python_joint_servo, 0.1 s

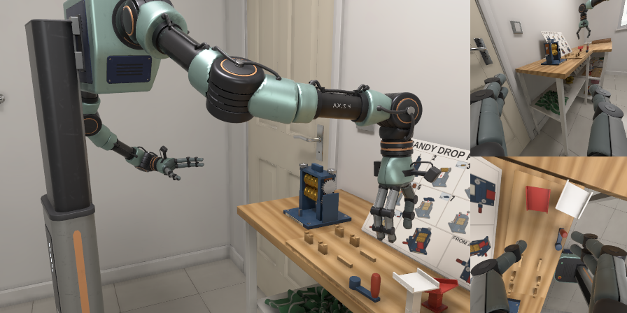R joints 5 63 66 57 -82 151, 393 -685 1009, -1 -11 -99, -99 -15 3, 69, tips 0 -44 145, 12 43 146, -12 43 147. L joints -12 24 63 -54 79 132, 373 225 931, 44 -90 -2, -88 -43 -19, 126, tips 0 75 145, 12 -74 147, -12 -74 147. Torso joints 886. Base. Camera -280 -1144 1339, 52 82 -23, 84 -54 -2
right.servo_j([0.085, 1.092, 1.155, 0.991, -1.435, 2.637])
right.gripper.move(0.069)
right.move_thumb(0.000, -0.044, 0.145)
right.move_index(0.012, 0.043, 0.146)
right.move_middle(-0.012, 0.043, 0.147)
left.servo_j([-0.209, 0.417, 1.105, -0.938, 1.377, 2.308])
left.gripper.move(0.126)
left.move_thumb(0.000, 0.075, 0.145)
left.move_index(0.012, -0.074, 0.147)
left.move_middle(-0.012, -0.074, 0.147)
torso.move(0.886)
base.move(0.000, 0.000, 0.000)

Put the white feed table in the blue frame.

right.servo_j([0.082, 1.122, 1.035, 1.024, -1.382, 2.773])
right.gripper.move(0.070)
right.move_index(0.012, 0.042, 0.146)
